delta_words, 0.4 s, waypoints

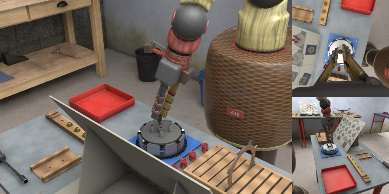R 18 500 815, -27 95 16, 50 0 87, 14. Camera 620, -2 49 87, 100 3 0

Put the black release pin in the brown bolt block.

R left 151 down 2 away 52 tipaway 0 close 6
